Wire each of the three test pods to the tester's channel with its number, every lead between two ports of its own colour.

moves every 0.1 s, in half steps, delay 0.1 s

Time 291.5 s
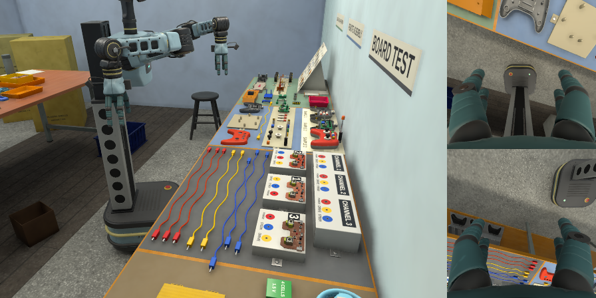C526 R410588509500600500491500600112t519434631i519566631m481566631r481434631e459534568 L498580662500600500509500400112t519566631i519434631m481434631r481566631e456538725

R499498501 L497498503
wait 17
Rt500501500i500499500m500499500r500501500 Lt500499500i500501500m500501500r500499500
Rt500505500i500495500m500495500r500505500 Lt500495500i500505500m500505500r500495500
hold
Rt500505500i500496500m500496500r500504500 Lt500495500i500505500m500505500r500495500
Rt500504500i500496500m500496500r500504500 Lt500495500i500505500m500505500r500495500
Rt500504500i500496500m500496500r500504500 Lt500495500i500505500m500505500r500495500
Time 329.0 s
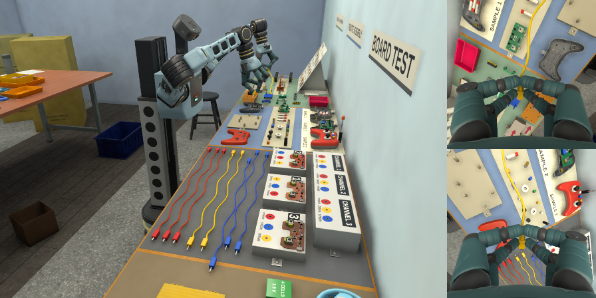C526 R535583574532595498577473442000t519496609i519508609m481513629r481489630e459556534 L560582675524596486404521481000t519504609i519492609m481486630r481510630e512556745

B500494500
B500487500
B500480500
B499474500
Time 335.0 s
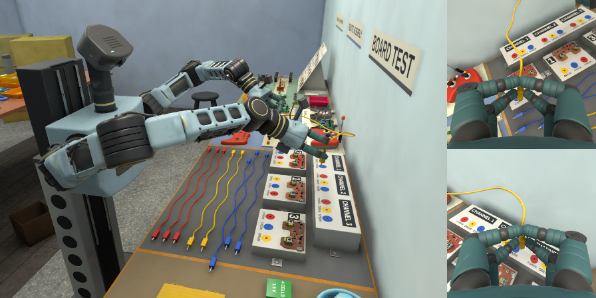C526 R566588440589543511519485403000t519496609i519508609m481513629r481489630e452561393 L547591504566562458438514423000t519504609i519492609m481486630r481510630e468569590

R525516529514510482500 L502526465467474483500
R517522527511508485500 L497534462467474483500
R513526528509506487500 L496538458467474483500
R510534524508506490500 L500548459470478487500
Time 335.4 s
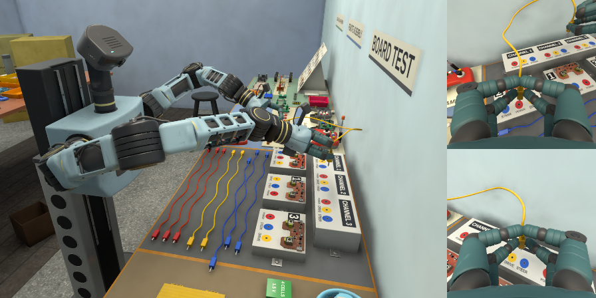C526 R571591445593535509513491401000t519496609i519508609m481513629r481489630e456565396 L547597498578547459452504412000t519504609i519492609m481486630r481510630e471572589

R511538520506504492500 L505552460477484489500
R509536512 L507550471486490493500
R508530506501502496500 L507540480
L504524491
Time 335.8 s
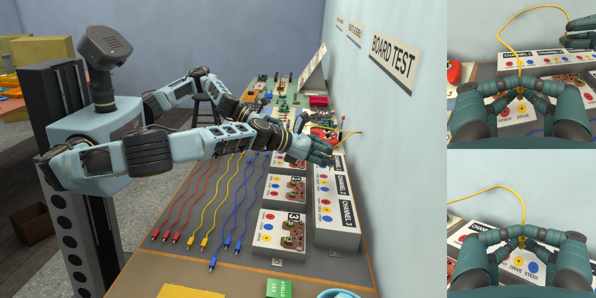C526 R573598447595531508511493401000t519496609i519508609m481513629r481489630e459570398 L549605492583539461459497409000t519504609i519492609m481486630r481510630e476575585

L501510496
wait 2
R498500499
hold
R494504499 L496502499
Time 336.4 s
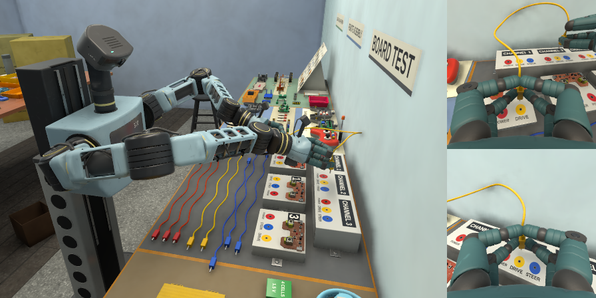C526 R573599447595530508510493401000t519496609i519508609m481513629r481489630e459571398 L549607492583539461459497409000t519504609i519492609m481486630r481510630e477576585

R489510498502500501500 L490508500
R483518498504500501500 L486516501
R479524497 L482522502500498498500
R479524499504500499500 L484524502e502504500
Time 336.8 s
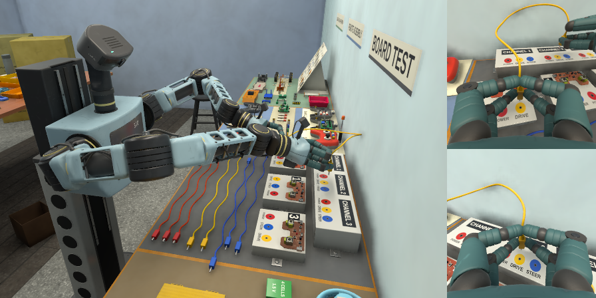C526 R572601448595531508510494401000t519496609i519508609m481513629r481489630e459573396 L548608492583539461459497409000t519504609i519492609m481486630r481510630e477577585

R485522497 L488522501
R492520500 L494516499
R498516499 L498516499
R502514500 L501514498
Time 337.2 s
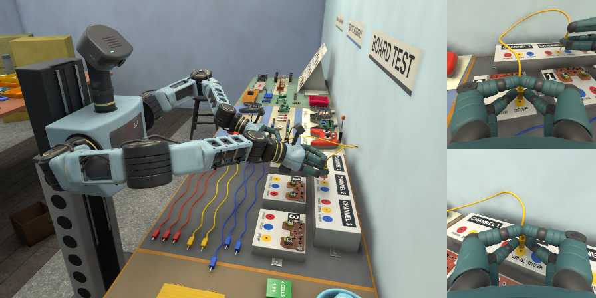C526 R570604447595530508510496401000t519496609i519508609m481513629r481489630e459574395 L547612492584538461459497409000t519504609i519492609m481486630r481510630e477577585

R502514500 L501512498
R500514500 L500512500
R500514500 L498512500
R500512500 L498512500
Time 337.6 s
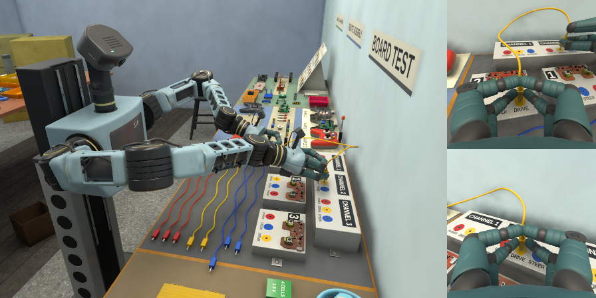C526 R570607447595530508510496401000t519496609i519508609m481513629r481489630e459576395 L547614492584538461459497409000t519504609i519492609m481486630r481510630e478579585

L500508500
hold
hold
hold
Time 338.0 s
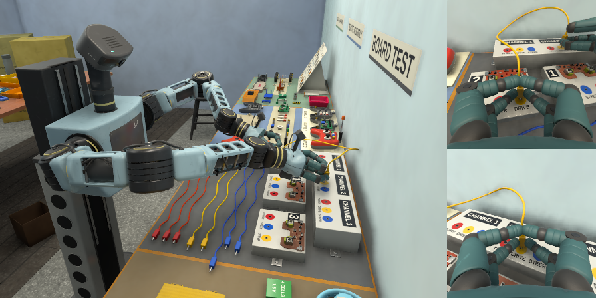C526 R570609448595530508510496401000t519496609i519508609m481513629r481489630e460577395 L547616492584538461459497409000t519504609i519492609m481486630r481510630e478579585

hold
hold
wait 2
Rm500490498r500511496
Rm500485493r500515493
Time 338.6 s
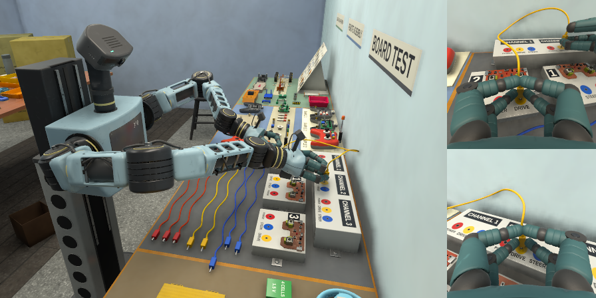C526 R570609448595530508510496401000t519496609i519508609m481513629r481489630e460577395 L547616492584538461459497409000t519504609i519492609m481486630r481510630e478579585

hold
hold
Rm500486493
hold
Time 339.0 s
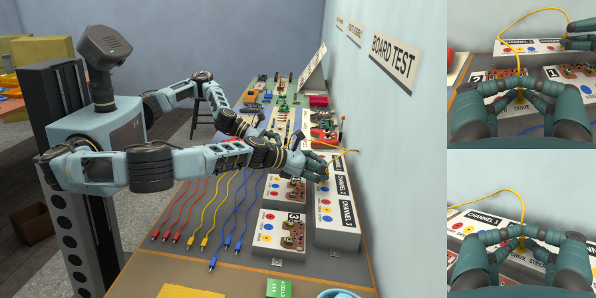C526 R570609448595530508510496401000t519496609i519508609m481512629r481489630e460577395 L547616492584538461459497409000t519504609i519492609m481486630r481510630e478579585

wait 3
Lm500513495r500485493
hold
hold
Lr500486493
hold
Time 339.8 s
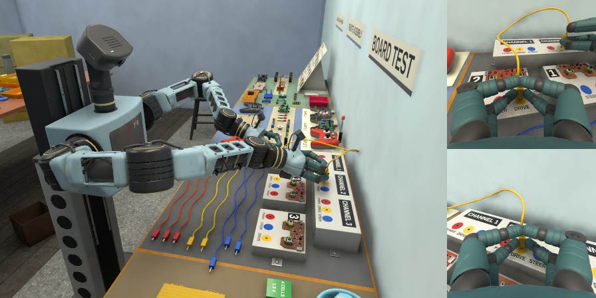C526 R570609448595530508510496401000t519496609i519508609m481512629r481489630e460577395 L547616492584538461459497409000t519504609i519492609m481486630r481509630e478579585

hold
hold
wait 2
R498504499 L498504499
R498508499 L498508499
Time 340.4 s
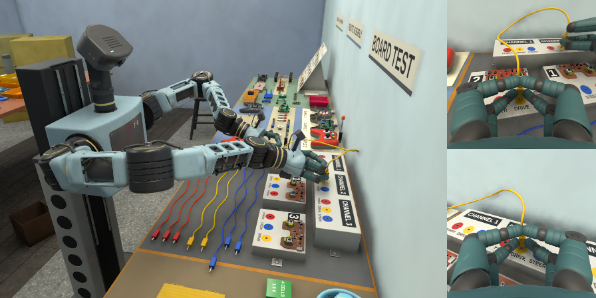C526 R570609448595530508510496401000t519496609i519508609m481512629r481489630e460577395 L547616492584538461459497409000t519504609i519492609m481486630r481509630e478579585

R498512499 L498512500
R500514498 L500514500
hold
hold
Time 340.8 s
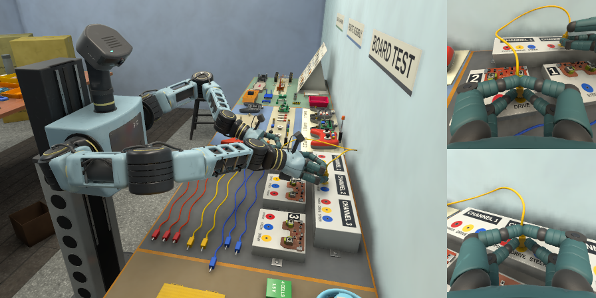C526 R570610447595530508510496401000t519496609i519508609m481512629r481489630e460578395 L547617492584538461459497409000t519504609i519492609m481486630r481509629e478580585

hold
hold
R500508498 L500508500
R500514498 L502514500
R501518498 L502518500
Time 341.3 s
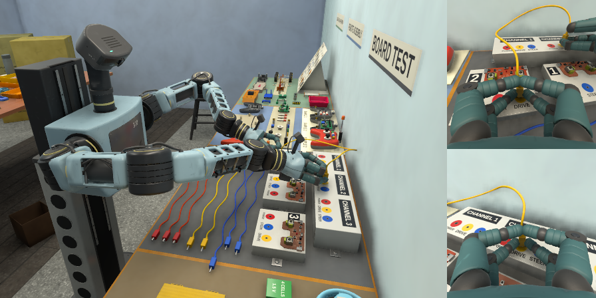C526 R570611447595530508510496401000t519496609i519508609m481512629r481489630e460579395 L547618492584538461459497409000t519504609i519492609m481486630r481509629e478580585

R502516500 L502516500
R502512500 L502512500
hold
hold
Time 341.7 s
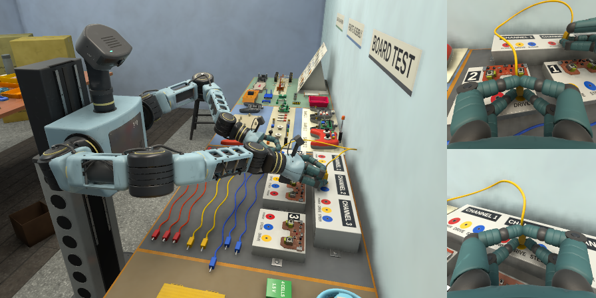C526 R570613447595530508510496401000t519496609i519508609m481512629r481489630e460580395 L547620492584538461459497409000t519504609i519492609m481486630r481509629e478581584

hold
hold
hold
R500504498 L500502500
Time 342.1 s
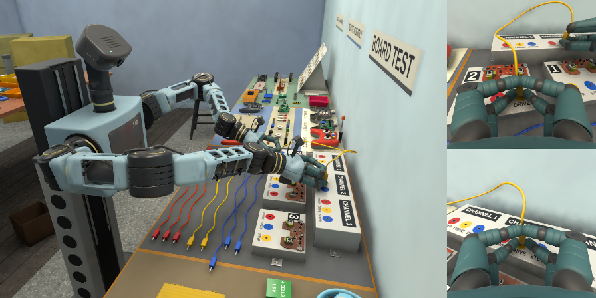C526 R570613447595530508510496401000t519496609i519508609m481512629r481489630e460580395 L547620492584538461459497409000t519504609i519492609m481486630r481509629e479581584

hold
R500502498 L500500500
Re501494504
hold
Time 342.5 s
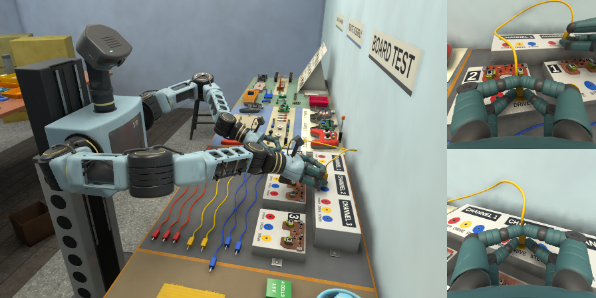C526 R570613447595530508510496401000t519496609i519508609m481512629r481489630e460580395 L547620492584538461459497409000t519504609i519492609m481486630r481509629e478581584

hold
hold
hold
Rm500507500r500493500
Rm500507499r500493499
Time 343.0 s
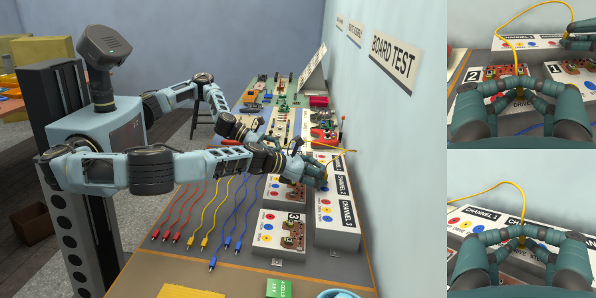C526 R570613447595530508510496401000t519496609i519508609m481513629r481489630e460579395 L547620492584538461459497409000t519504609i519492609m481486630r481509629e478581584

Rm500506498r500494498
Rm500505499r500492499
Rm500500501r500491501
Rm500498501r500492503
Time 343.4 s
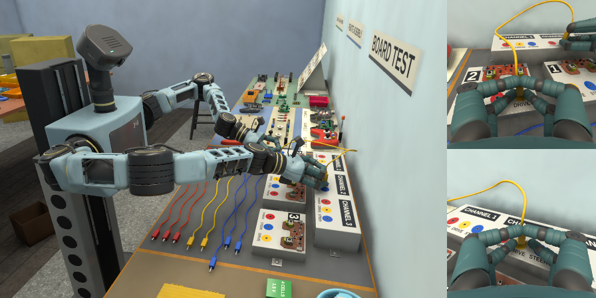C526 R570613447595530508510496401000t519496609i519508609m481519628r481484627e460579395 L547620492584538461459497409000t519504609i519492609m481486630r481509629e478581585

Rr500498503
Rr500504502
Rr500506501
Rr500506501
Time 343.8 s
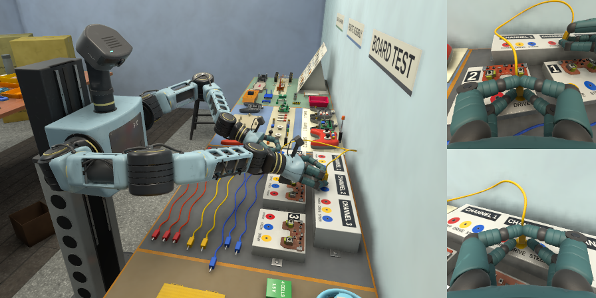C526 R570613447595530508510496401000t519496609i519508609m481517628r481485629e460579395 L547620492584538461459497409000t519504609i519492609m481486630r481509629e478581584

Rr500506501
Rr500505501
R500502498500500500500r500502500
Rr500499499
Rr500496498 Lm500497500r500508500
Rr500494498 Lm500496500r500506499
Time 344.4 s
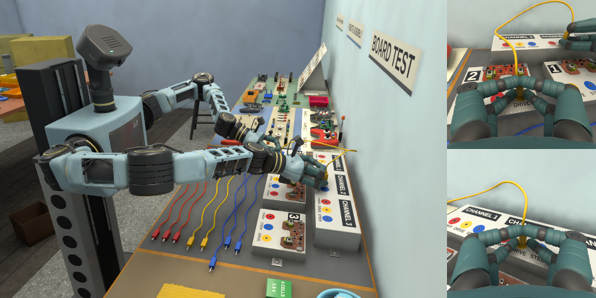C526 R570613447595530509510496401000t519496609i519508609m481516628r481487630e460579395 L547620492584538461459497409000t519504609i519492609m481486630r481509629e478581584

Rr500494498 Lm500495500r500506499
R498502500r500493499 L498500500r500505499
Rr500493501 Lr500502500
Rr500495503 Lm500500501r500500501
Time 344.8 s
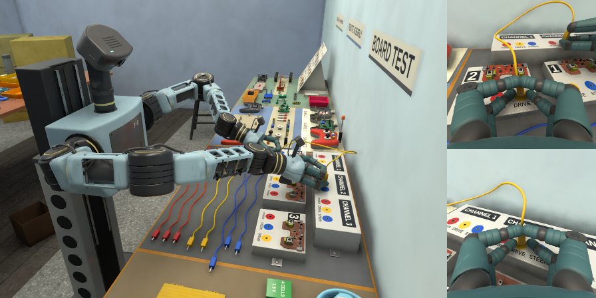C526 R570613447595530508510496401000t519496609i519508609m481516628r481484627e460579395 L547620492584538461459497409000t519504609i519492609m481482630r481516628e478581585

Rr500501502 Lm500503500
Rr500506502 Lm500505500r500498501
Rr500506501 Lm500507499r500499500
Rr500506501 Lm500508499
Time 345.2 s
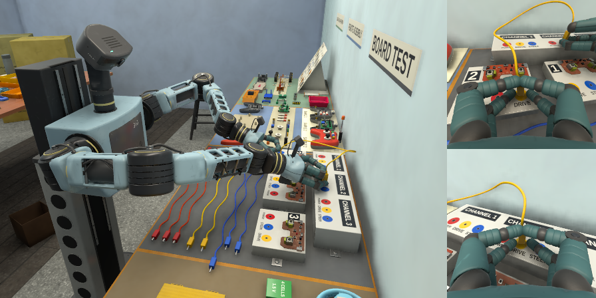C526 R570613447595530509510496401000t519496609i519508609m481516628r481485629e460579395 L547620492584538461459497409000t519504609i519492609m481484630r481516629e478581585

Rr500504501
Rr500501501 Lm500503499
Rr500498501 Lm500500499
Rr500494500 Lm500496499
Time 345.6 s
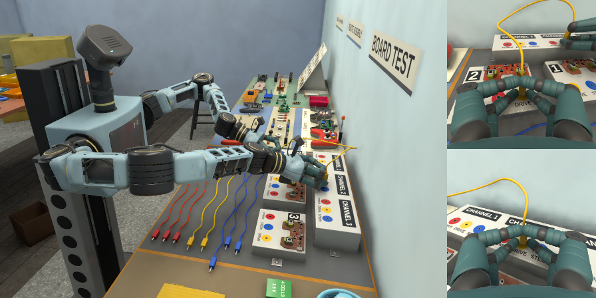C526 R570613448595530509510496401000t519496609i519508609m481516628r481489630e460579395 L547620493584538461459497409000t519504609i519492609m481488630r481515629e478581585

Rr500492499 Lm500494499
Rr500494498 Lm500492500
R498498500r500493499 L500496498m500491501
R499490502r500493500 L500488498502500501500m500493502
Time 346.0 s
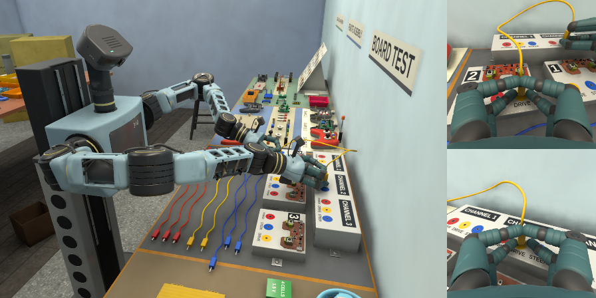C526 R570613447595530508510496401000t519496609i519508609m481516628r481485629e460579395 L547620492584538461459497409000t519504609i519492609m481484629r481515629e478581585

R499478502r500494502 L501476498504500501500m500496503
R500464502r500499503 L503466497506502501500m500503501r500500501
R500458500m500499501r500503502 L503462497506502501500m500506500
R500462500m500499502r500505501 L503464497
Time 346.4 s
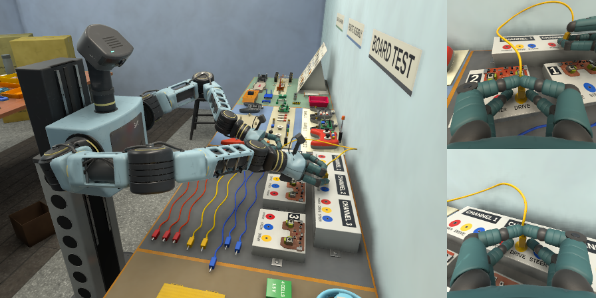C526 R571610447595531508510496401000t519496609i519508609m481516628r481479630e460577395 L547617492584539462459498409000t519504609i519492609m481478631r481515629e478579584

R502470500 L501472498504500501500m500504500r500500501
Rr500503500
L500492500502500500500
Rm500500501
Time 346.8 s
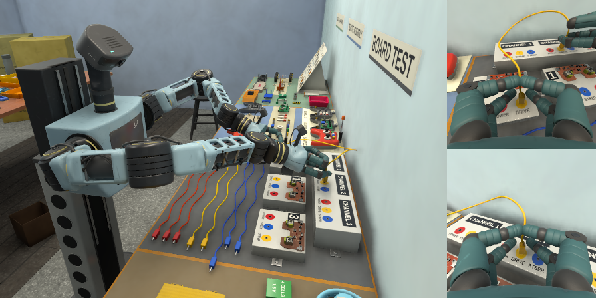C526 R571605448595530509510496401000t519496609i519508609m481516630r481484631e459575396 L548612492583541463459501409000t519504609i519492609m481484631r481515631e478577584

hold
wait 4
R497500497
hold
hold
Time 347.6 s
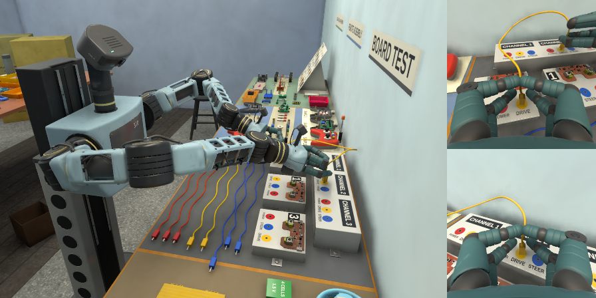C526 R571605447595530508510496401000t519496609i519508609m481516631r481485631e459575396 L548612492583541462459501409000t519504609i519492609m481484631r481515631e478577584

hold
Rm500494500r500506500
Rm500489498r500510499
Rr500510498
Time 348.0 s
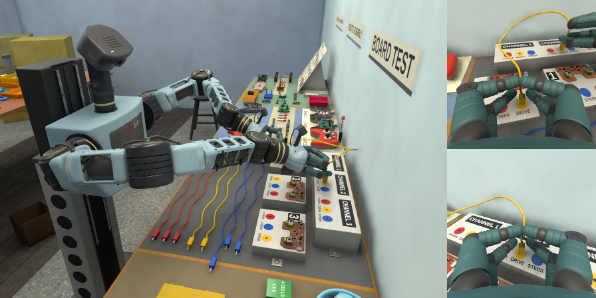C526 R571605447595530509510496401000t519496609i519508609m481512631r481489631e459575396 L548612492583541462459501409000t519504609i519492609m481484631r481515631e478577584

hold
Rm500491497r500508497
Rm500487495r500512496
Rm500485493r500513495
Rr500514494
Rm500485493r500515493
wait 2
Lm500511498r500490498
hold
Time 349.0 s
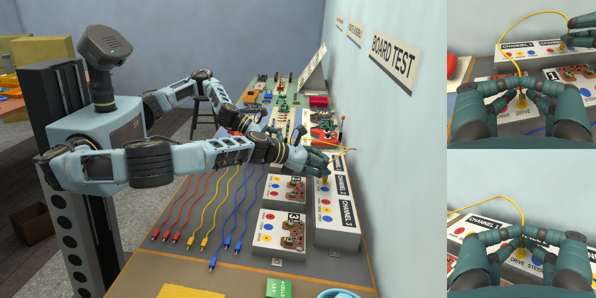C526 R571605447595530509510496401000t519496609i519508609m481508631r481492631e459575396 L548612492583541462459501409000t519504609i519492609m481485631r481515631e478577584

Lr500491498
Lm500506498r500493499
Lm500510497r500490498
Lm500513494
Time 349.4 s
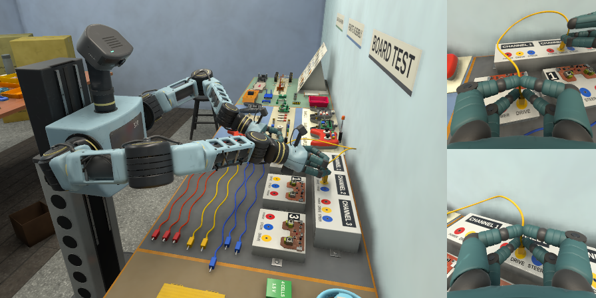C526 R571605447595530509510496401000t519496609i519508609m481508631r481492631e459575396 L548612492583541462459501409000t519504609i519492609m481491631r481509631e478577584

Lm500514494r500488496
L498500499m500515493r500485493
hold
hold
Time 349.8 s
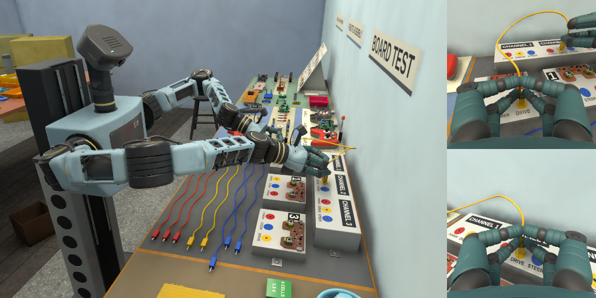C526 R571605447595530509510496401000t519496609i519508609m481508631r481492631e459575396 L548612492583541462459501409000t519504609i519492609m481492631r481508631e478577584

R498502499 L496504501
R498508500 L496508501e501500498
R500514500 L498514500e502502500
R502520500 L500520498e505502495
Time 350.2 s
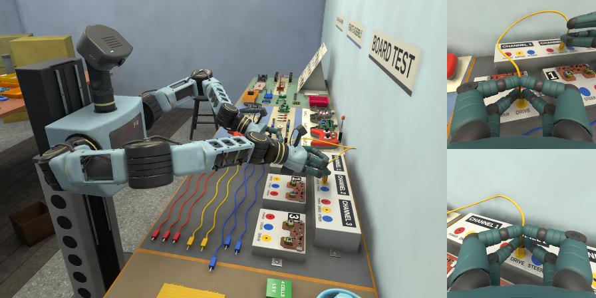C526 R571605447595530509510496401000t519496609i519508609m481508631r481492631e459575396 L548612492583540462459501409000t519504609i519492609m481492631r481508631e478577584

R504526499 L503526497
R504528499 L505526497
R503524497m500495497r500505498 L502522500m500504498r500495497
R506524499m500491495r500508496 L504522499m500507496r500493496
